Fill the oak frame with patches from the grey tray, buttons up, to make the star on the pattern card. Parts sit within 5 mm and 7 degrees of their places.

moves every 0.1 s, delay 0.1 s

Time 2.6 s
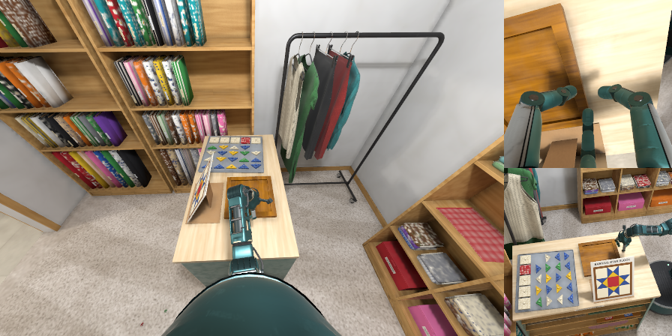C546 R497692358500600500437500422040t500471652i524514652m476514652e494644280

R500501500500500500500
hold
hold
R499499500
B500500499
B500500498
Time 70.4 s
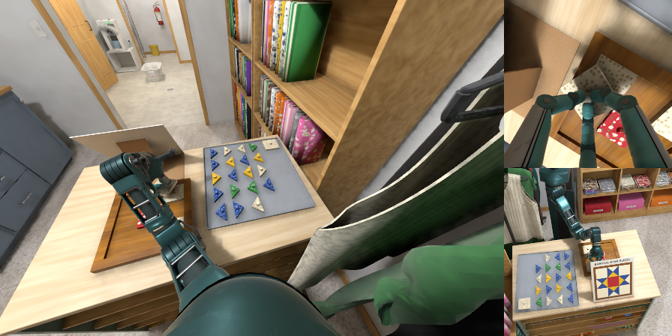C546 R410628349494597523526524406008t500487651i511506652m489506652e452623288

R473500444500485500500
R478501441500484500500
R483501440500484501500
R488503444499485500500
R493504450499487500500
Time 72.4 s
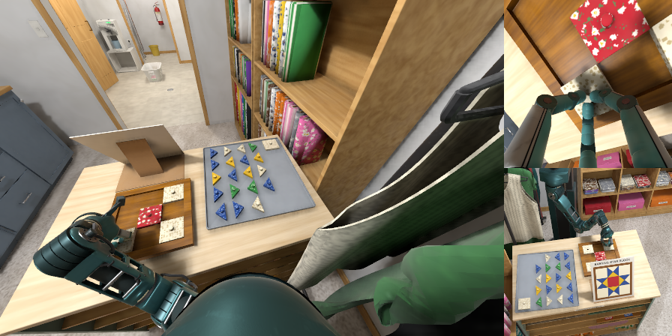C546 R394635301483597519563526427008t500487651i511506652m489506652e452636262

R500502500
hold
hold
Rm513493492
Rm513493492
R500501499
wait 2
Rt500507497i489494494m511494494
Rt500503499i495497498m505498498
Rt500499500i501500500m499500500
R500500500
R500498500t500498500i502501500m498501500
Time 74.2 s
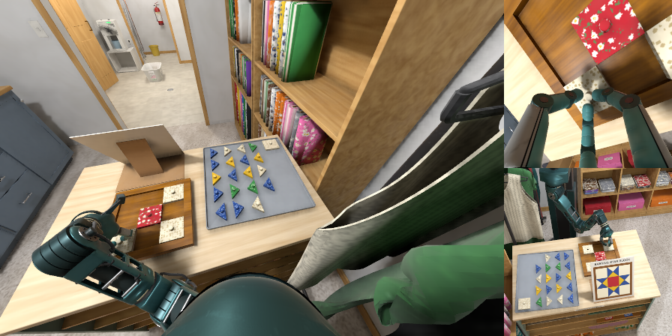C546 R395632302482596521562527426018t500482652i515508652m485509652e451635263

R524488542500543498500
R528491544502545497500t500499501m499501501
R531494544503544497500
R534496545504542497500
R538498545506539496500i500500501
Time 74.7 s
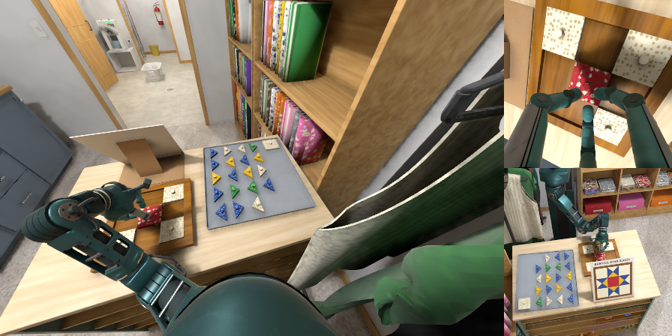C546 R409626323504596528497528404023t500480653i517510652m483510653e444626271

R541500546507536496500
R543502546508531497500
R545503546508527496500
R547503546508522496500
R548503546508518496500
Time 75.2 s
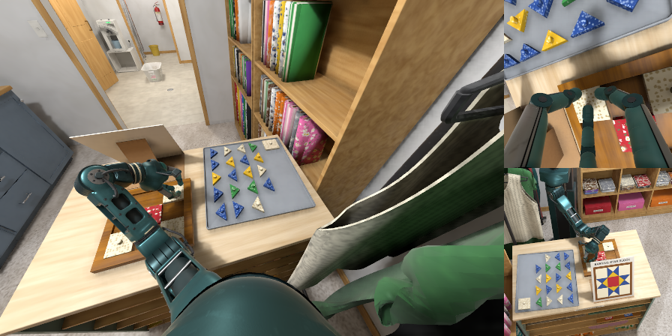C546 R432626348527592529444540427024t500480653i518510653m482510653e447620285

R548502545507514496500
R549502545506511495500
R549502545506507495500
R549501545505504496500
R549501545505501496500
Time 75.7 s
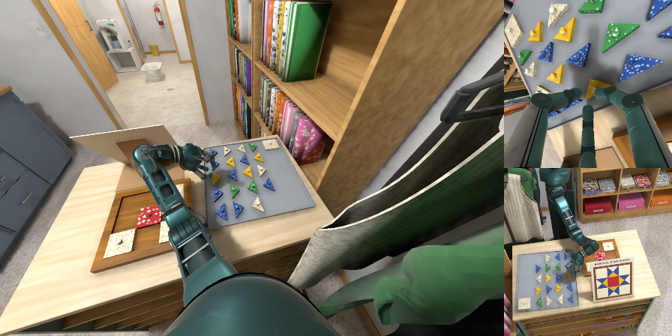C546 R458627372542585531432552448023t500480653i518510653m482510653e457617298

R550500545504499496500
R549500544504496496500
R548500544504494497500
R547501544503493497500
R547500543503491497500
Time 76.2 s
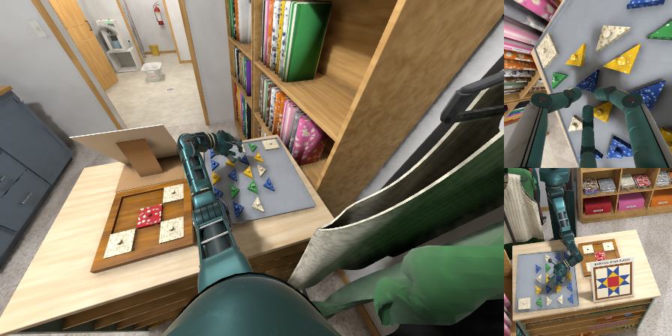C546 R485628397547580537437560450023t500480653i518510653m482510653e471614309

R545500541503489497500
R543502540503488497500
R540504538503487498500
R538506535502486498500
R535507532502484498500
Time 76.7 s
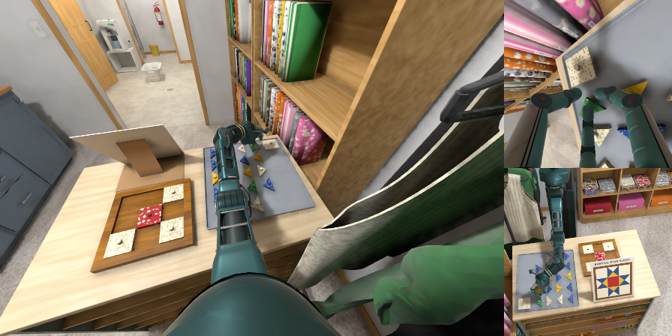C546 R509629419543576548450565443023t500480653i518510653m482510653e486609317

R531509530502483499500
R527510526503483500500
R523508521503484500500
R513505513502490500500
R503501505
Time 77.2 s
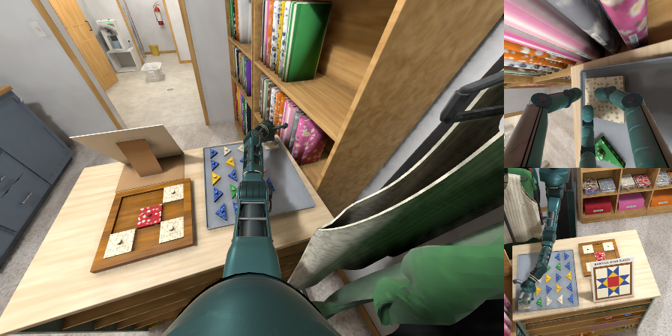C546 R526634434529574561469567433023t500480653i518510653m483510653e501603321

hold
hold
hold
hold
R500505500t500506500i495497500m505497500
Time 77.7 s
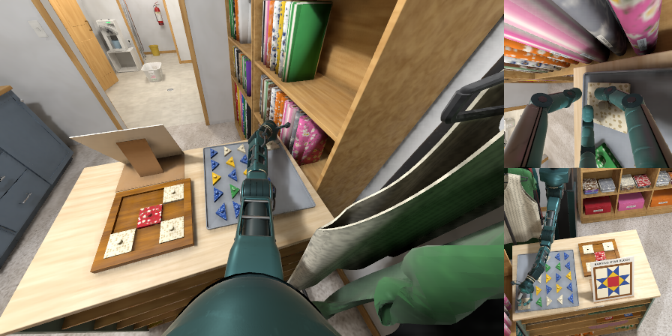C546 R526634435527573562471568433023t500480653i518510653m483510653e503602321

R499510500500499500500t500504499i495497498m505497498
R499510500t500502500i498499500m502499500
R500508500t500502499i497498499m503499499
R500504499t500507498i493496497m507496497
R500502498t500501499i499499499m501499499
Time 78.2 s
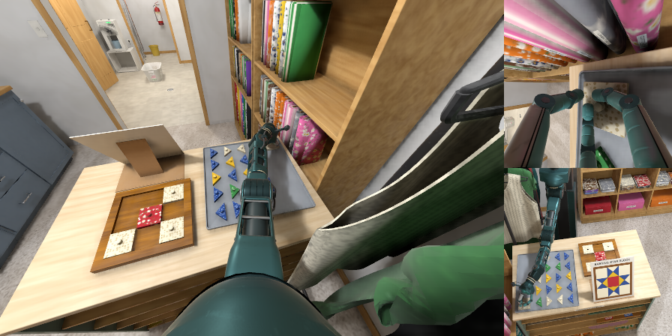C546 R526638435527573563472568432015t500484652i514508652m486508652e503602321

R500501496500501501500t500504498i494497497m506497497
R500500493499502501500t500498501i503502502m497502502
R501500490497502501500
R502500487496502501500
R503499482494503502500t500499501
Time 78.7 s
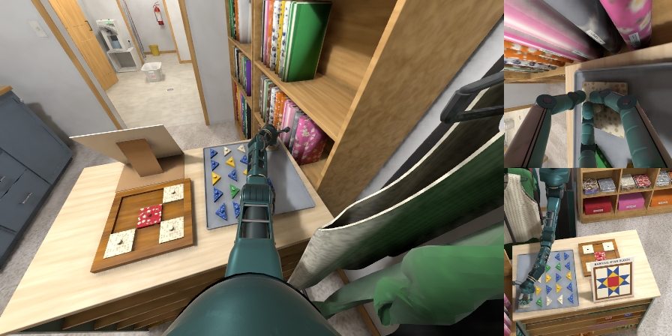C546 R526638432527575561469567432009t500487652i511506652m489506651e502607319

R503500478493504503500
R504500476492505504500
R504500475492505504500
R504500475492505504500
R505500475492505505500
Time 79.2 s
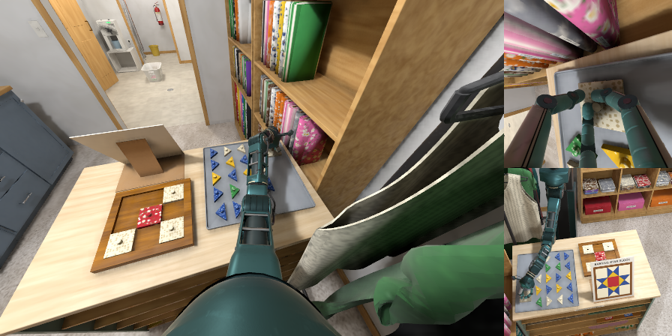C546 R528638420526583549461556427012t500486653i512507652m488507652e503614314

R505500475492504505500
R505500475492503504500
R504500476492502504500
R504500479493501504500
R503500482494500503500
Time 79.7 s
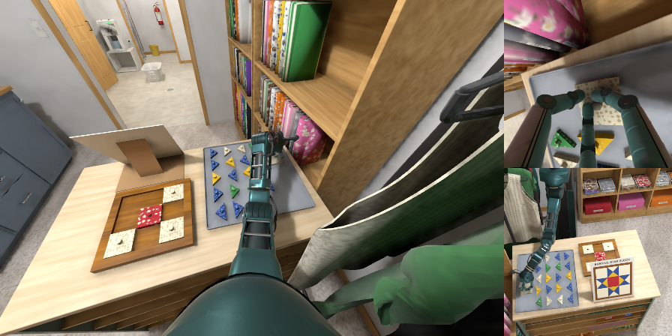C546 R530638406522591536452542423012t500486653i512507652m487507652e504618311

R502501485495500503500
R502501489496500502500
R502500493497500502500
R502499498m500500501
R502498501
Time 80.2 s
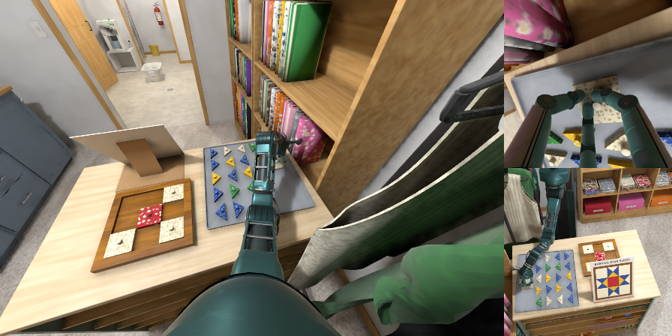C546 R531638399517594528450533420011t500486653i512507652m488507652e506620310

R501494502
R501490502
Rm500500499
R500497500
hold
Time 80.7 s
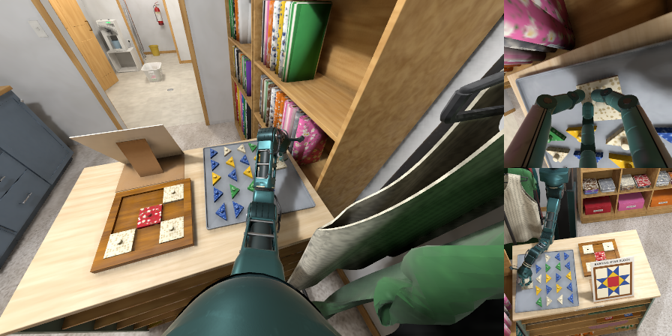C546 R532636399517595528450533420012t500486653i512507652m488507653e507618311

hold
R500499500498501501500t500497500i502501500m498501500
R500498500496503502500t500494500i505503500m495503500
R499497499494508504500
R497497498492513506500
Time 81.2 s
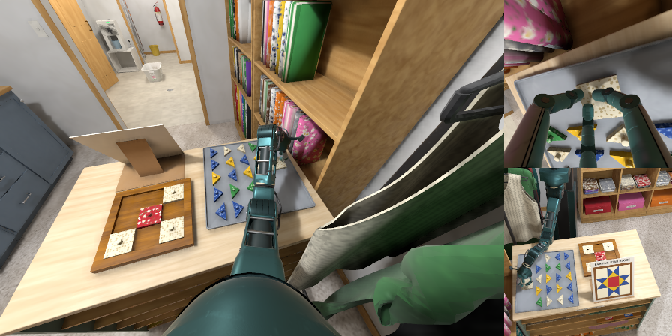C546 R532635399516596524447528420018t500482653i515509652m485509652e507616313

R497497497491520507500
R496499495491524508500
R496500495492525509500
R497502495493522509500
R498502496495516507500
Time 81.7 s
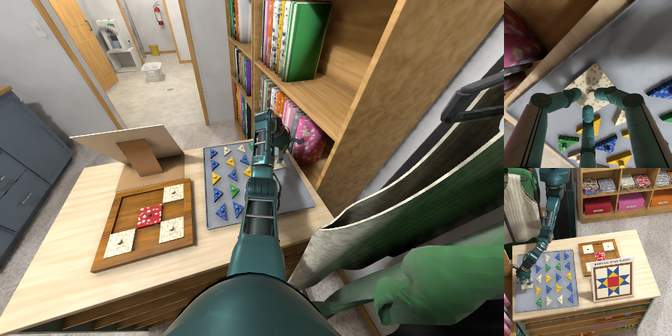C546 R530635396506600504417507445023t500480653i517510652m483510652e506601321

R499502497497510505500
hold
hold
R500499501500500500500
hold
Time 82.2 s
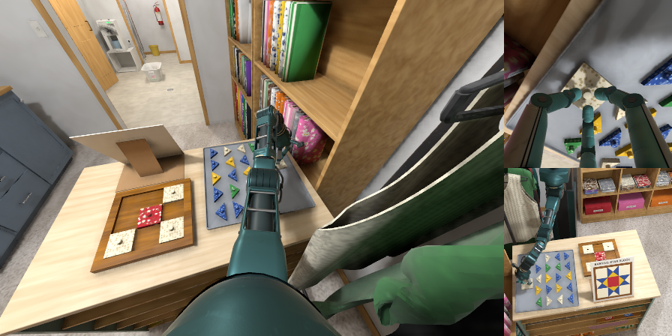C546 R529635395500600500410500455023t500480653i517510652m483510652e507594324

R500500500
R500502500t500503500i498499500m502499500
R500507500t500505500i496498500m504498500
R500512501t500505500
R500511500t500505500i496498500m504498500
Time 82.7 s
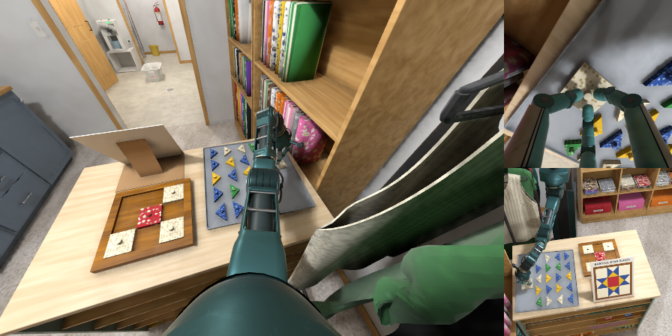C546 R529637396500600500410500456018t500483653i515509652m485509652e507594324

R500505500t500505500i496498500m504498500
Rt500503500i496498500m504498500
Rt500504498i495497497m504497497
R499497500t500508496i490494494m510494494
R499492500t500511493i486492491m513492491
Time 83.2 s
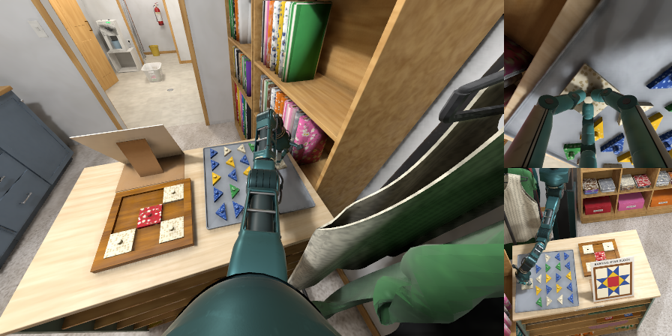C546 R529639396500600500410500456011t500487653i512507653m488507652e507595324

R497484499500499500500
R493479497500498500500
R481479493500494500500t500510495
R469482488500491500500
R456489483500487500500
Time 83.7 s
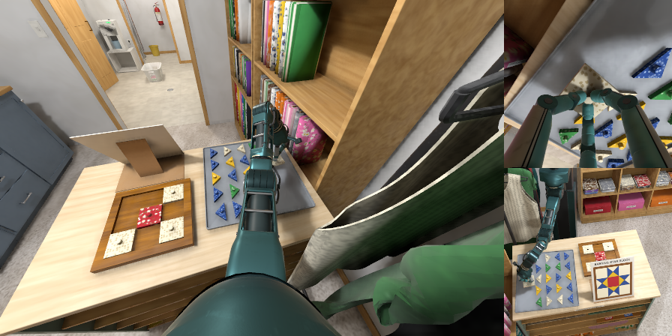C546 R523630394500600500413500450009t500488651i512507652m488507651e505595324

R447495479500484500500
R443499477499482500500
R442500477499482500500
R442501478499482500500
R442501478499482501500
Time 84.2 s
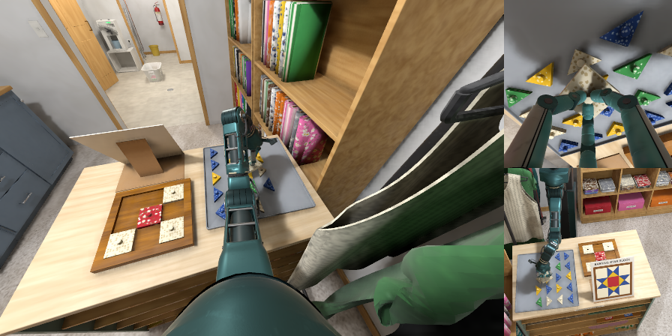C546 R495628382501600501432501426009t500488652i512507652m488507651e491609317

R442500477499482501500
R442500477500482500500
R442500478500483500500
R442500478499483500500
R442500477499482501500
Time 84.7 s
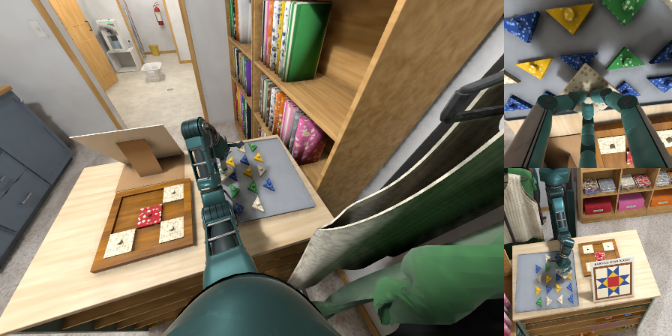C546 R463628370501600501460501408009t500488652i512507652m488507651e475615310

R443500477499482501500
R443499477500482501500
R443499478500482500500
R442500478500483500500
R442500478500483501500
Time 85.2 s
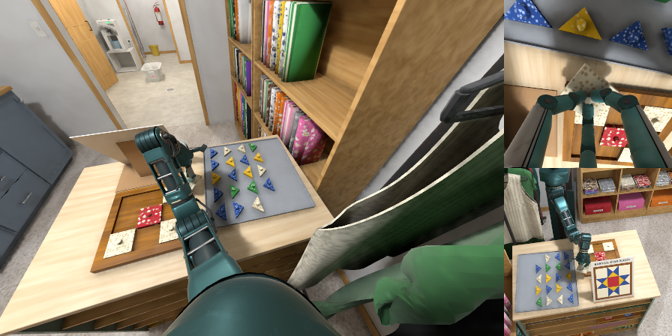C546 R432628358501600500492500400009t500488652i512507652m488507651e460615302

R442500477500482501500
R443500477500482501500
R443501477500482501500
R444502478500483500500
R448503480500484500500
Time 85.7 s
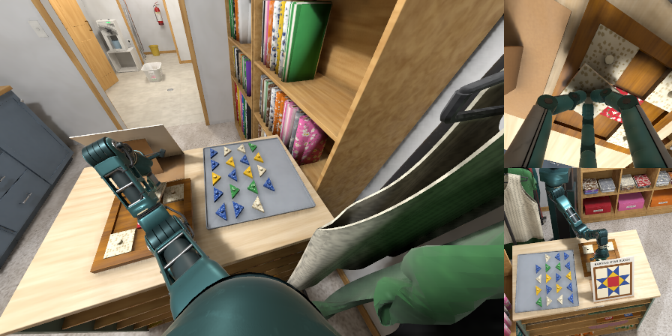C546 R401628346501600500525500403009t500488652i512507652m488507651e446611294

R456504483500486501500
R469504488500490501500
R481503493500495501500
R492501497500498501500
hold
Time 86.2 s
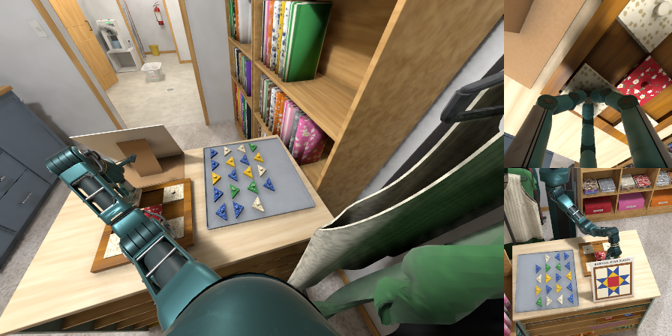C546 R383630339501600500543499410009t500488652i512507652m488507651e437604289

hold
hold
hold
R500506501
R500511501501500500500
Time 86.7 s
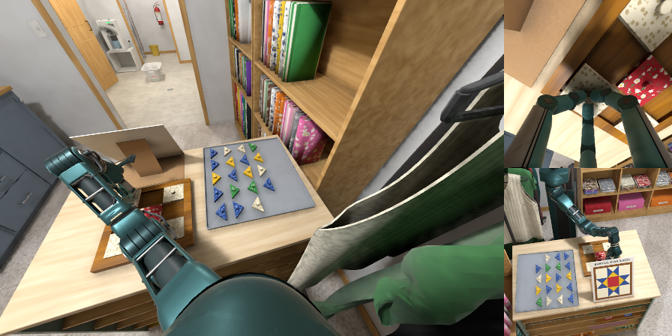C546 R383630339500600500543500410009t500488652i512507652m488507651e437604289

R500512500
R499509500
R499507500
R500506500
R500505500
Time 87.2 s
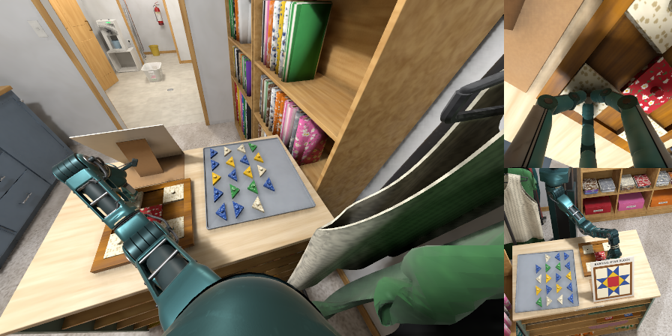C546 R383636339500600501543500410009t500488652i512507652m488507651e438607288

R500504501
hold
R500501500
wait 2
Rt500505498i493496496m506496497
R500502500t500501500i499500500m501500500
R500501500t500499500i501500500m499500500
R500500500t500498500i501501500m499501500
R500497500t500498500i502501500m498501500
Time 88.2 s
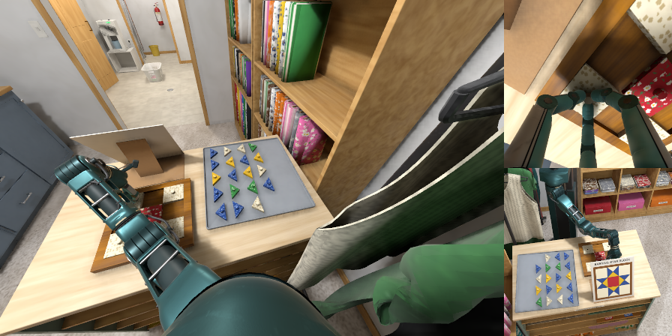C546 R383637339500600501543501410012t500487652i513507652m487507652e438608288

R501493500t500497500i502501500m498501500
R503487501502500501500t500497500i503502500m497502500
R508483502t500496500
R520483506502502501500t500497500
R533486511503503501500i502501500
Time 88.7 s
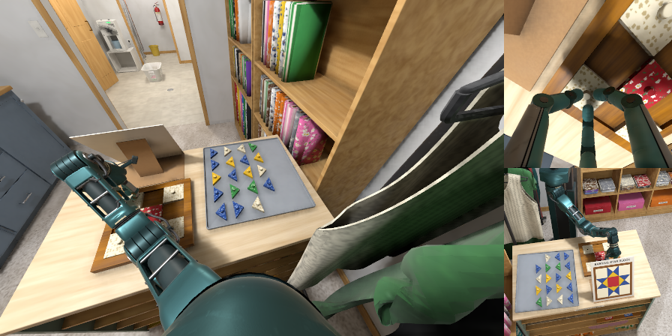C546 R385631340499600503543503410020t500482652i516509652m484509652e438607288

R546492518503505501500t500498500m499501500
R554496524503506501500
R556499529504506501500
R555500532504506501500
R552500537504506501500
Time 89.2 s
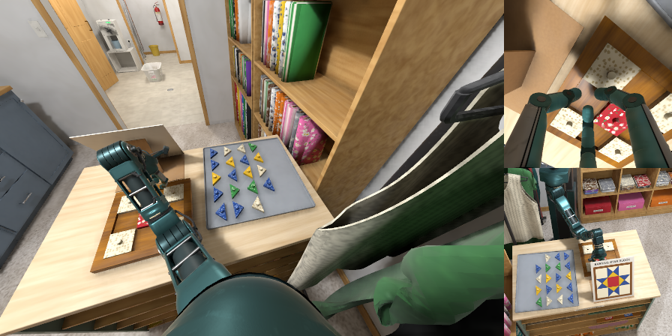C546 R411628352497599510534511406024t500480652i517510652m483510652e450616293

R548500541504506501500
R545500546504506501500
R541500549504506501500
R536500553505506501500
R531500556505506501500
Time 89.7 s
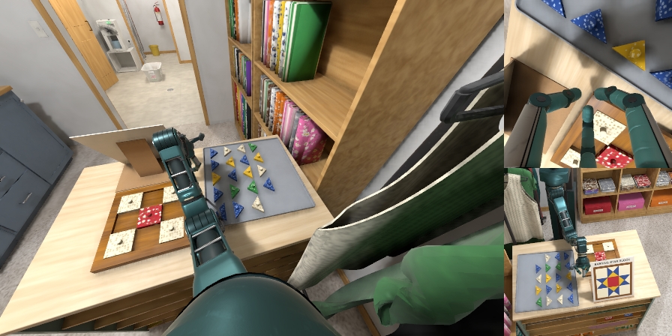C546 R436628376496598517523518404024t500480652i518510652m483510652e465617304

R526504558504506501500
R521508559504506501500
R516512555504506501500
R511514548504505501500
R506513534503503500500
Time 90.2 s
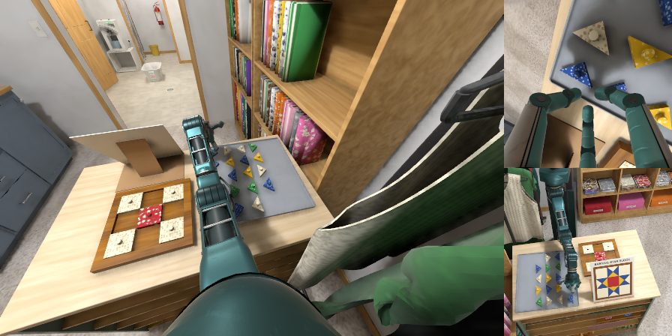C546 R448632406497597523512523403024t500479652i518510652m483510652e472603316

R503510521503502500500
R500505510
hold
hold
hold
